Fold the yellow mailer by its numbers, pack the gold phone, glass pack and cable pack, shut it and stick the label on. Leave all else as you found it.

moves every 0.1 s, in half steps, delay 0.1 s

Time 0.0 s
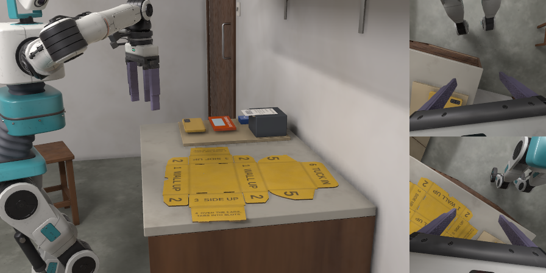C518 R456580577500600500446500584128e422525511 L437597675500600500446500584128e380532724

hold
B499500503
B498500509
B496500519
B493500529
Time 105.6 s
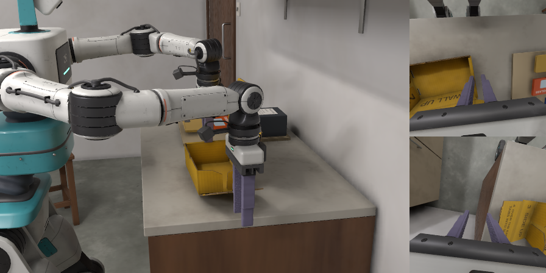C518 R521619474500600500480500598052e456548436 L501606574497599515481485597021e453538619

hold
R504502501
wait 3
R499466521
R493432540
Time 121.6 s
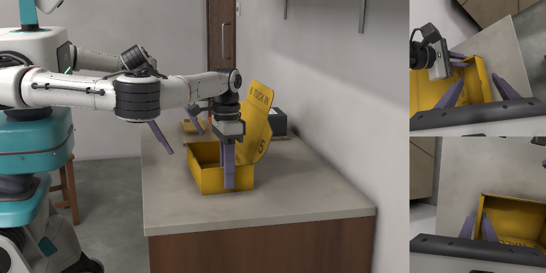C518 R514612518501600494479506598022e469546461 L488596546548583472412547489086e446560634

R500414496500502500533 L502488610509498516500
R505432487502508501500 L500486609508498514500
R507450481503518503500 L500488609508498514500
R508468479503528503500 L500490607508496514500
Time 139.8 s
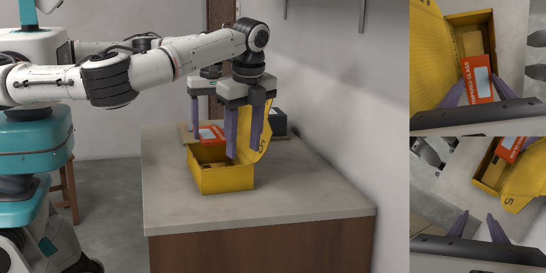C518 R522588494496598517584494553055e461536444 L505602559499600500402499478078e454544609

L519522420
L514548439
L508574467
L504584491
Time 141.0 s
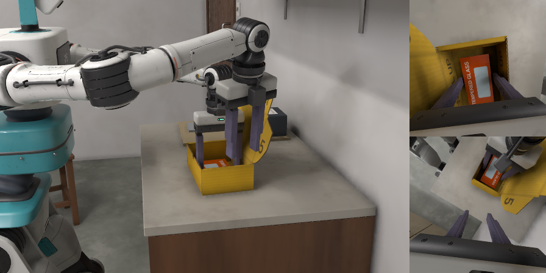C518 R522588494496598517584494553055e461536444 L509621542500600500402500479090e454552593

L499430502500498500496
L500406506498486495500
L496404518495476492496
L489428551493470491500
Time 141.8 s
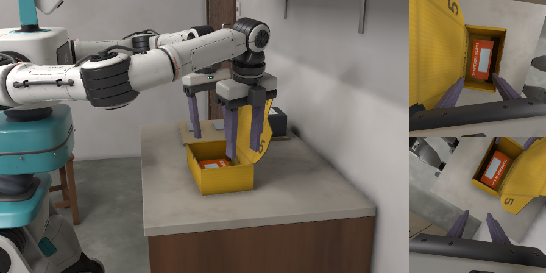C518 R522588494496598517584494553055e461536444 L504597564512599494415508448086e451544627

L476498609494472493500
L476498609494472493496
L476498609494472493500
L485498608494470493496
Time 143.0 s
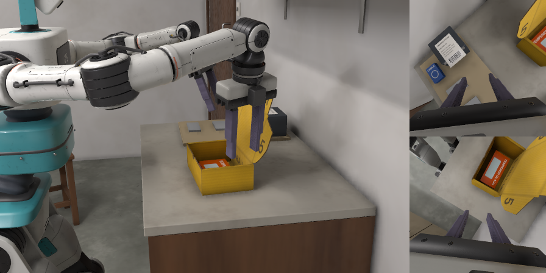C518 R522588494496598517584494553055e461536444 L513595637536593496468508405066e421548667

L546496600493470489500
L543496602493472489500
L543498602495472490500
L547504597495470490500
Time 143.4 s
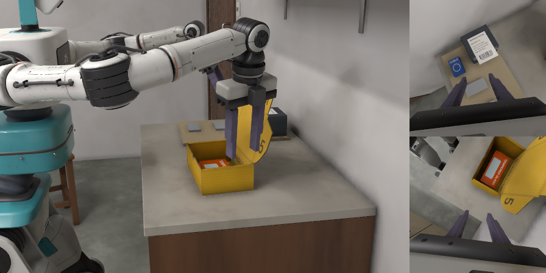C518 R522588494496598517584494553055e461536444 L523594659544590500490505401066e420549668

L550516589493468489500
L553546563493470489500
L553566535495472490500
L536550513498482493500
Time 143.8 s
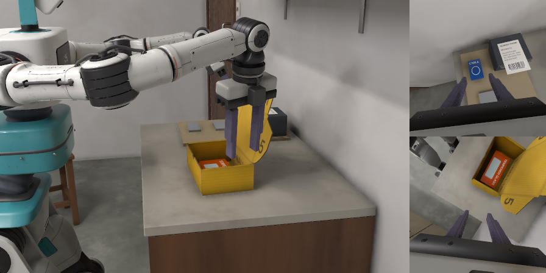C518 R522588494496598517584494553055e461536444 L532603671549587505510500401066e425552664

hold
hold
hold
L501502498
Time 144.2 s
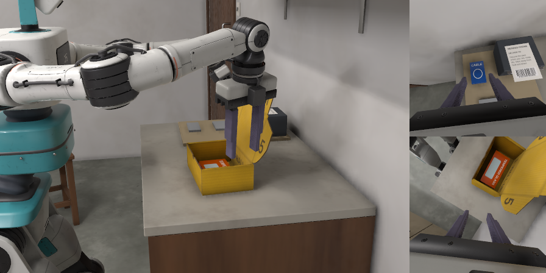C518 R522588494496598517584494553055e461536444 L534605671550587506513500401066e425553663

hold
L501500498
hold
hold
L501500498
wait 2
L514524503
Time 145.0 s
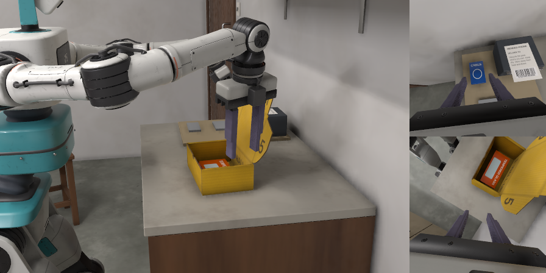C518 R522588494496598517584494553055e461536444 L534605671550586506513500401066e426553663

L528548506
L532556506
L528546504
L521534501
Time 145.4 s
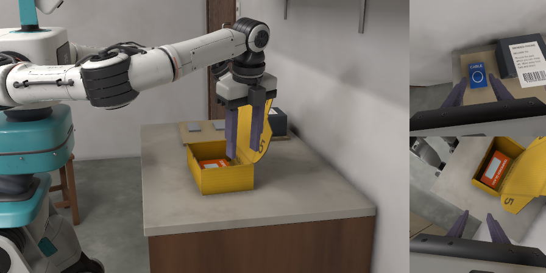C518 R522588494496598517584494553055e461536444 L540616672549587506513500401066e432557656

L515524501
L507512503
L502504501
hold
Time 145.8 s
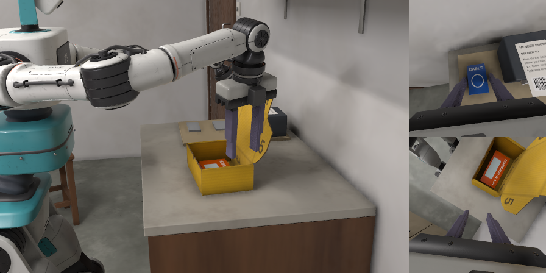C518 R522588494496598517584494553055e461536444 L542619672550587506513500401066e435558653

L500500500500500500496
hold
L500500500500500500496
L500498500500500500496
hold
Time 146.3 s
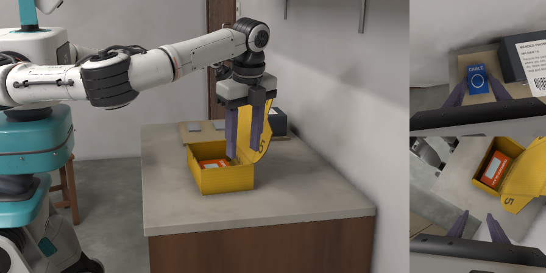C518 R522588494496598517584494553055e461536444 L542619672550587506513500401062e435558653

L500500500500500500496
hold
L500500500500500500496
hold
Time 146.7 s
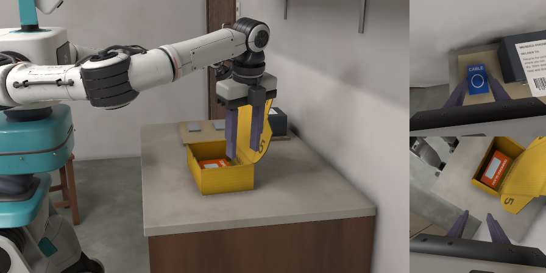C518 R522588494496598517584494553055e461536444 L542619672550587506513500401058e435558653

L500500500500500500496
hold
L500500500500500500496
hold
L500500500500500500496
L500500500500500500505
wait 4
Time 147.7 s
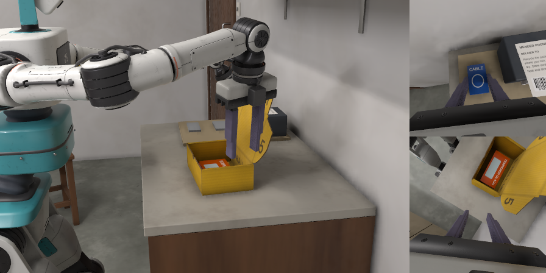C518 R522588494496598517584494553055e461536444 L542619672550587506513500401054e435558653

L499500502
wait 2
L492486499
L484470498
L467442496
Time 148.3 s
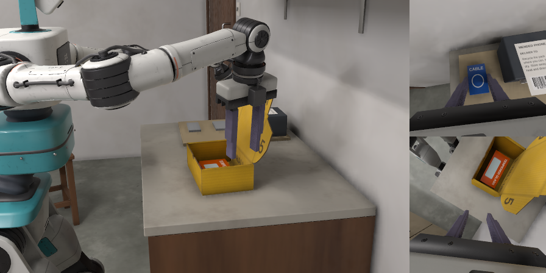C518 R522588494496598517584494553055e461536444 L540616672550587506513500401054e432557656

L452418493
L445414482500504500500
L445426469499508502500
L455454455499520502500
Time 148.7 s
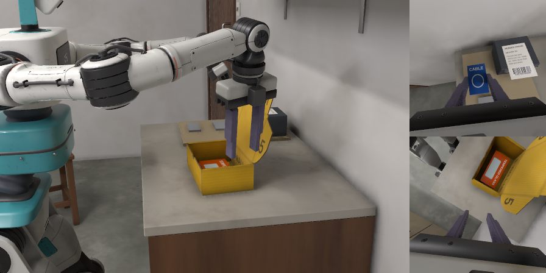C518 R521588494496598517584494553055e461536444 L529599668550586506510500401054e421552667

L467478447499534502500
L471494440499538502500
L472500432497538501500
L473504430498538499500
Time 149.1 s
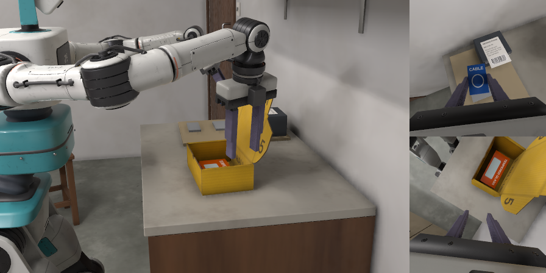C518 R522588494496598517584494553055e461536444 L522597653549587490480500402054e416552670

L473504430500540500500
L472502432500540500500
L472504432499538502500
L472504432499538502500
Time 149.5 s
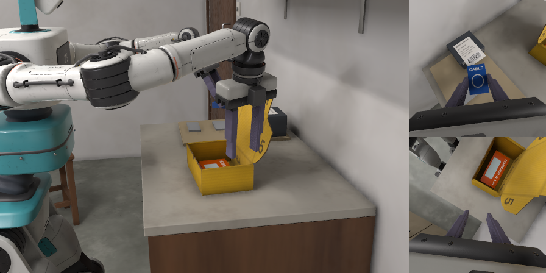C518 R522588494496598517584494553055e461536444 L516597640545587478456501410054e414553671

L473502430498538499500
L472502432498538499500
L472504432499538502500
L474504433499538502500
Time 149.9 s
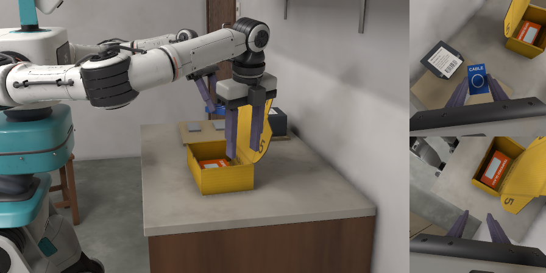C518 R522588494496598517584494553055e461536444 L509598624535587465429500429054e415554670

L472502432500538500500e514498492
L472502432500538500500
L472502432500538500500
L472504432500538500500
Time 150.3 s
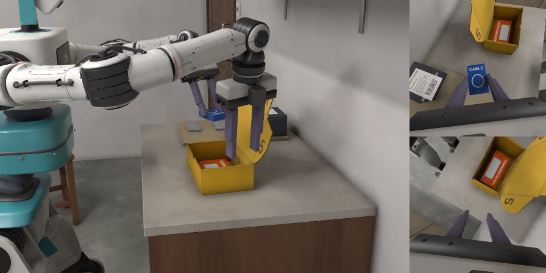C518 R522588494496598517584494553055e461536444 L504598610526587457414500449054e419555667

L474504433500538500500
L472504432499538502500
L474502437499534502500
L484500462498522499500
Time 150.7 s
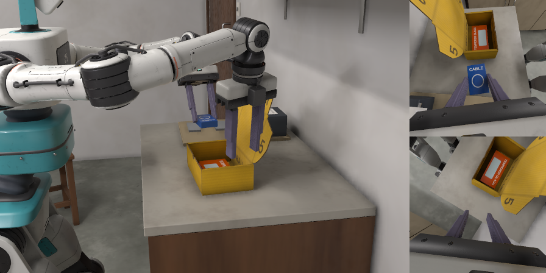C518 R522588494496598517584494553055e461536444 L498599594511587452403500477054e425556663

hold
L498500499
hold
L502500494
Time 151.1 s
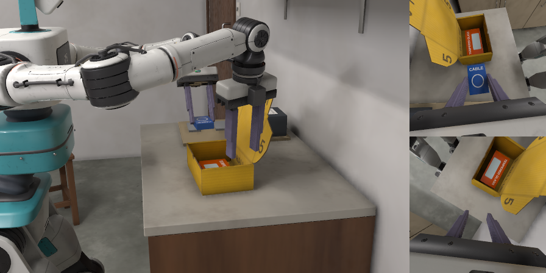C518 R522588494496598517584494553055e461536444 L498599594511586451402500479054e426557662

L510500461
L517500425
L520500407
L521500405
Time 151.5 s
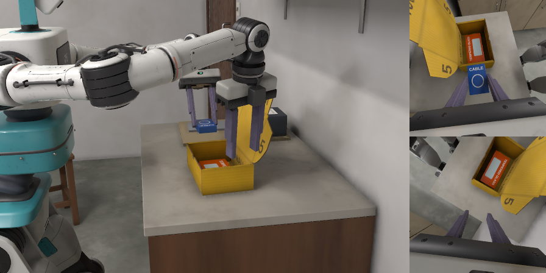C518 R522588494496598517584494553055e461536444 L501599580510587451402500479054e433557655

L522500408
L522500408
L522498408
L520500407
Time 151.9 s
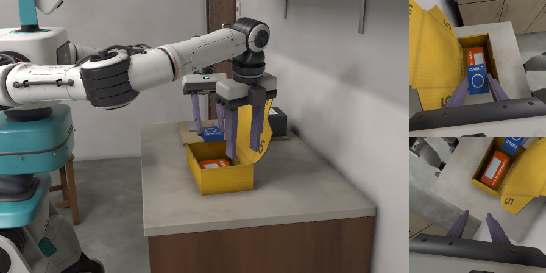C518 R522588494496598517584494553055e461536444 L506599557510587451402500479054e443556642

L519514415
L516532429
L509562459
L503580486
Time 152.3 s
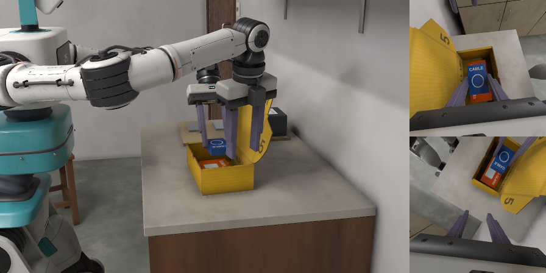C518 R522588494496598517584494553055e461536444 L509607545511587451402500479054e448559630

L500566500500500500500
L501538503500500500511
L500514500
L499504502
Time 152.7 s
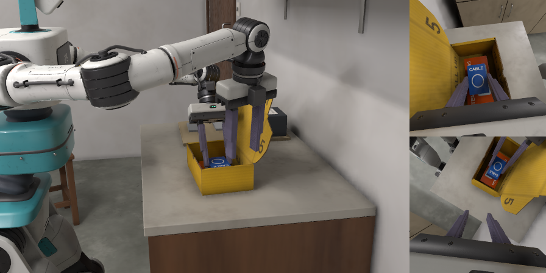C518 R522588494496598517584494553055e461536444 L509617545511586451402500479054e447564630

L499500502
hold
hold
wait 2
L500472500
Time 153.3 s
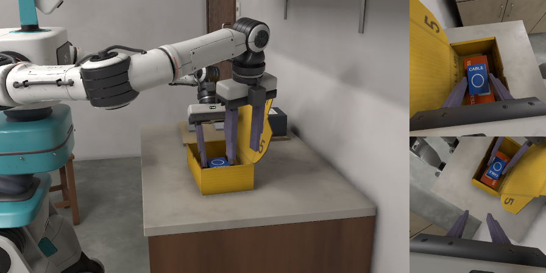C518 R522588494496598517584494553055e461536444 L508616545511587451402500479065e447564630

L500440500
L500418504
R502500501498502499500 L499416515502500501496
R511498506496508500500 L492432544501500503500
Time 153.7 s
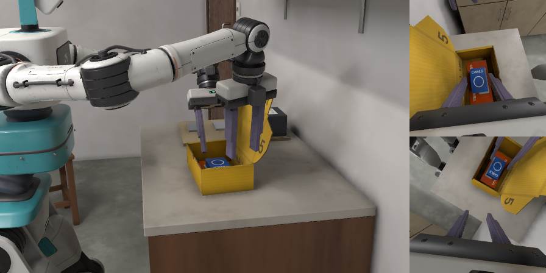C518 R522588494496599516585494552055e461536444 L508599547511587451402500479065e448556631

R520496514492512504500 L486452572503500503496
R525496518490514503500 L484470588504500506500
R527496519490514503500 L485478591504500506496
R527496514490514503500 L486482593502500505500
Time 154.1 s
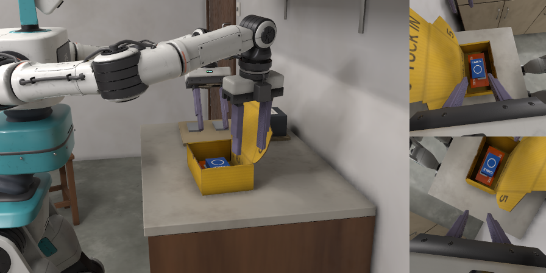C518 R527588497495599511590499545055e466534453 L505593564508588453402498478057e444552642

R526496516490516503500 L488482594502502505500
R525496518491516501500 L495486594504502506500
R526496516490514503500 L504488593504500506500
R526498516490514503500 L516490589504500506500
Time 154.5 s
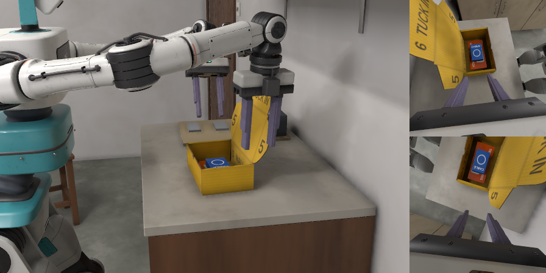C518 R532587501493600505594505534055e470532466 L504590585505589455402494478057e438550651

R528498517491514501500 L529490581505500504500
R523498513493512502500 L543492550505500504500
R519496511493510502500 L553496518
R518498509493508502500 L557500502503500503500
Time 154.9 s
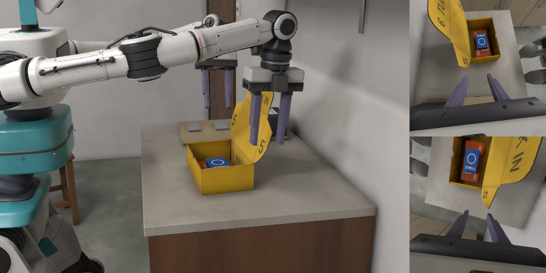C518 R537586504492600500597508525055e472531483 L513588597502590457403492479057e442546646

R509498505496506500500 L540500500
hold
L503500499503500499500
hold
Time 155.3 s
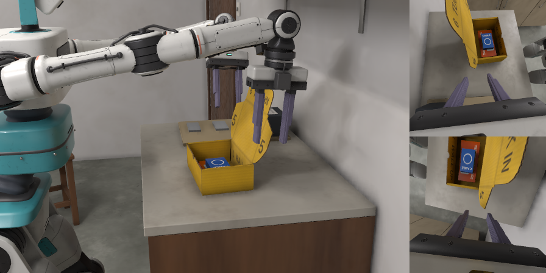C518 R538586505491600498597509522055e471531493 L518588597501591458403491479057e446544639

R501500503
hold
hold
R498506516 L504504482
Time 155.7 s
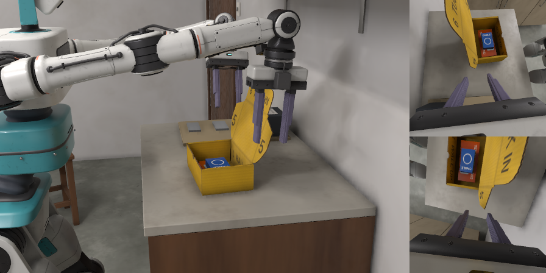C518 R538586505492600498597509522055e471531493 L518588597501591459403491479057e446544639

R493514540e501508492 L509512459
R490516550e502506488 L512516451
R492512540500500500460e499504497 L510514457500500500460
R495508526500500500460 L506508472500500500460
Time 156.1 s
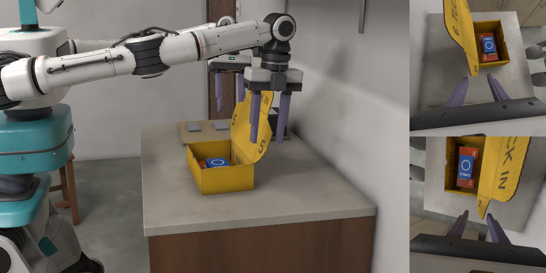C518 R536589514492600498597509522052e471532493 L520591587501591459403491479057e448545634

R498502512500500500460 L502504490500500500460
R499500502500500500460
hold
L499500502500500500466
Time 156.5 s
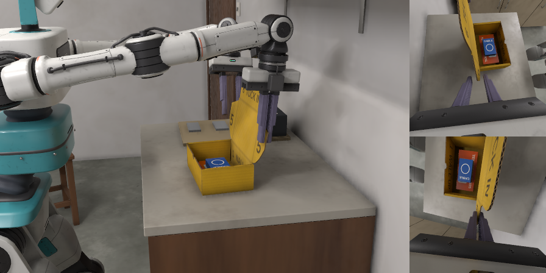C518 R536589515491600498597509522003e471532494 L520591586501591459403491479017e449545633

L502500501
hold
hold
R494502500500512500500 L492500499503488499500
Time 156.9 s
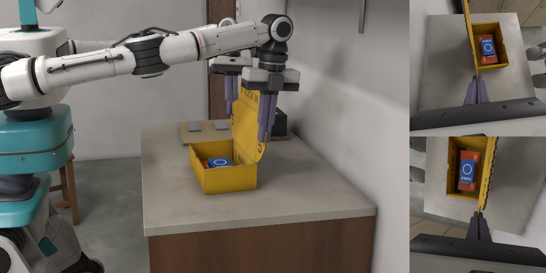C518 R536589515491600498597509522002e471532494 L520591586500591458403491479002e449545633

R480502497498528499500 L476500495503472499500
R469500497497544497500 L467500490504456500500
R462500499497564497500 L463500484504438500500
R463500503496578499500 L463500478506424500500
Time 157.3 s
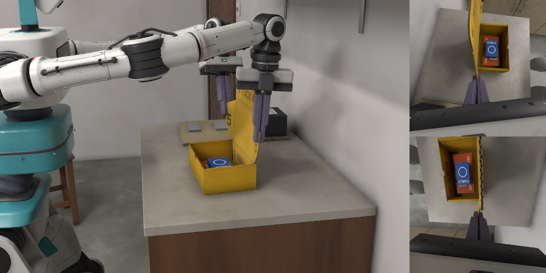C518 R531588514494600498599506489002e471532477 L515591584515592464415494448002e442547646

R464500510496584499500 L466500472506416500500
R467502515497588497500 L470500467506414500500
R469502520497590497500 L476502461504412500500
R472502524497592497500 L484502458504410501500
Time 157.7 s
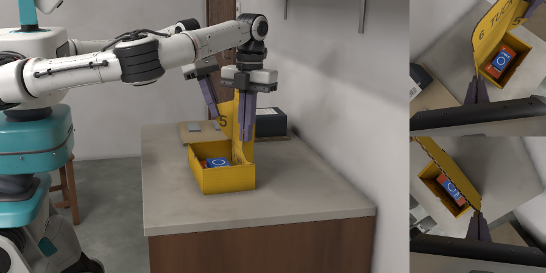C518 R523588518497600499566501425002e470532469 L508590577536592488472498404002e441544647

R478502526499586497500 L490502458504414500500
R482504525500576496500 L495504462503424499500
R484506520502558488500 L493508472502444490500
R483510511505536481500 L490512481503464480500
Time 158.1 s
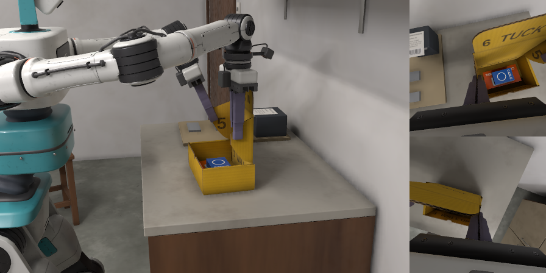C518 R518589523504600501521500402002e469531466 L506591570544589510522500402002e449541633

R480518501507518469500 L485520488506482468500
R476524495509506459500 L481526493509494459500
R475530493511502453500 L480532497511500455500e504516495
R477532493512500451500 L480534497512500451500e510512480
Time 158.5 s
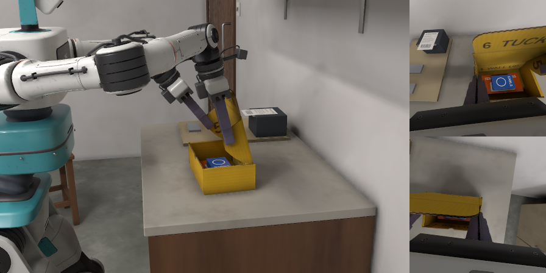C518 R514594522538592508517502401002e463533448 L502597568570569517526498403002e449544632

R479534492509498454500 L484534498513500454500
R483530494507496460500 L489530500513504460500e514488456
R489522496504496474500 L493520502510504474500e512472462
R494510498500496489500 L497508501e506484479
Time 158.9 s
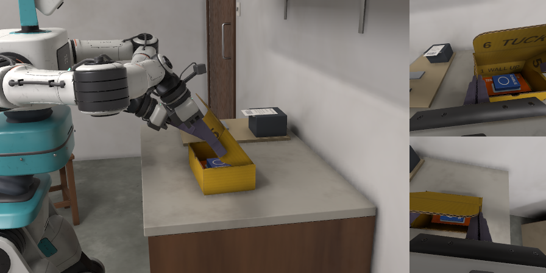C518 R511599521560579513520501402002e458540438 L500602568586547519522499403002e452543624

hold
R499502502 L501500503500498500500
hold
R499502502502500501512
